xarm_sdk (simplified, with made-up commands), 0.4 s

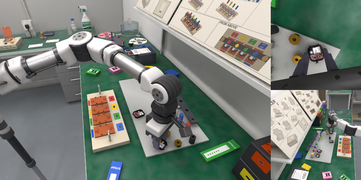R 779 -259 30, 1 1 -100, -84 -53 -1, 37. Base. Camera 601 -566 506, 23 77 -59, 95 -30 -2
arm.set_servo_cartesian([778.7, -258.8, 30.1, -179.3, 0.0, -57.7])
arm.set_gripper_position(282)
base.move(0.0, 0.0, 0.0)

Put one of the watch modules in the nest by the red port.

arm.set_servo_cartesian([763.2, -231.0, 57.8, -179.3, 0.0, -69.1])
arm.set_gripper_position(251)
